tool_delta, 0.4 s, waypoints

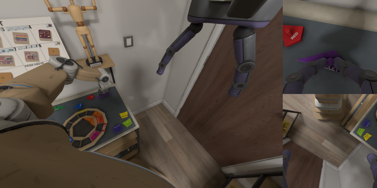R 111 121 162, 0 100 -1, -88 0 48, 126, tips 0 -74 146, 0 74 147. L -332 595 575, -39 82 42, 73 -1 68, 7, tips 0 13 145, 0 -11 146. Base. Camera 652, 0 72 69, 100 0 0

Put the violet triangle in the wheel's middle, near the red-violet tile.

R501500500500500500500 L463446435533500454493t500491496i500514494 B500500500
